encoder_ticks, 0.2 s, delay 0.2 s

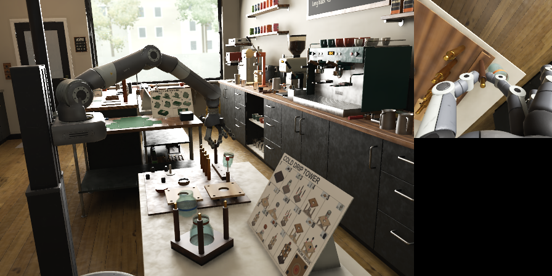R joints -24 65 -13 63 -1 60 -33, 740 218 922, 4 2 -100, 90 44 4, 11, tips 0 -20 175, 30 120 160, 0 14 178, -30 120 161. Torso joints 885. Base. Camera 119 -1527 1427, 30 92 -25, 95 -32 -4
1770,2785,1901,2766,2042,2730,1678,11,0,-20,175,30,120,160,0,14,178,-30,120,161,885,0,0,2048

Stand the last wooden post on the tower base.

1769,2768,1899,2773,2036,2743,1674,0,0,8,161,30,107,169,0,-28,152,-30,107,170,886,0,0,2048
